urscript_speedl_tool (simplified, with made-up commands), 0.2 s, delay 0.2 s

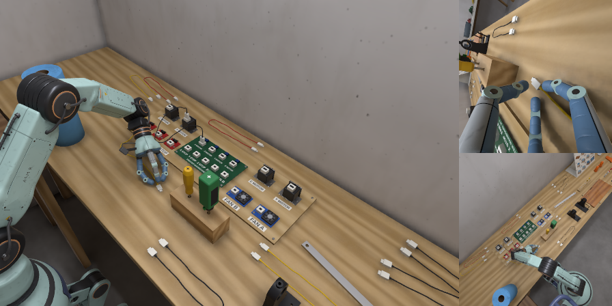R -215 792 700, 35 61 -71, -27 80 54, 27, tips 0 -21 147, 18 11 146, -19 11 147. Base. Camera 1679, 3 69 73, 100 -4 0

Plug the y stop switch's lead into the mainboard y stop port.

speedl(in_tool([0.003, -0.007, 0.027, 0.00, -0.06, -0.05]), a=5)
rq_move(207)
set_thumb([0.000, 0.000, 0.000])
set_index([0.000, 0.000, 0.000])
set_middle([0.000, 0.000, 0.000])
set_base([0.000, 0.000, 0.00])
